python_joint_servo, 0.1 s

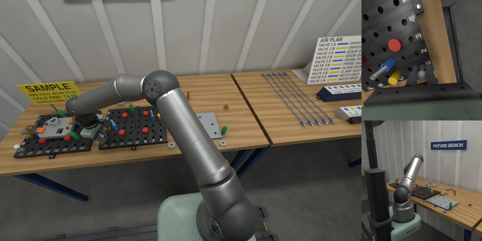R joints -24 54 46 80 -40 63 1, 429 475 54, 0 0 -100, -97 26 0, 20. Torso joints 510. Base. Camera 8 141 665, 62 -7 -78, -12 -99 0
arm.servo_j([-0.419, 0.939, 0.796, 1.389, -0.700, 1.104, 0.014])
arm.gripper.move(0.020)
torso.move(0.510)
base.move(0.000, 0.000, 0.000)

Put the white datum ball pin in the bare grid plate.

arm.servo_j([-0.423, 0.956, 0.784, 1.393, -0.709, 1.083, 0.017])
arm.gripper.move(0.000)
